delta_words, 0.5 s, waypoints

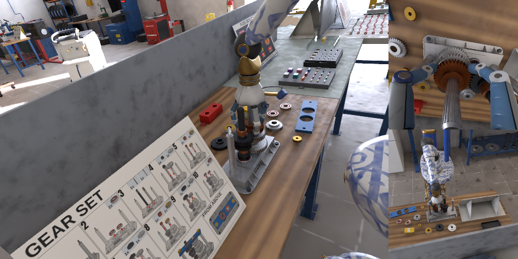R 114 426 639, 0 100 0, -83 0 -56, 67, tips 0 -42 147, 34 20 147, -36 21 147. Base. Camera 555, -9 54 84, 99 17 0

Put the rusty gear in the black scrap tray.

R up 17 tipaway 0 close 17t500525493i472484489m530483488 B500500500
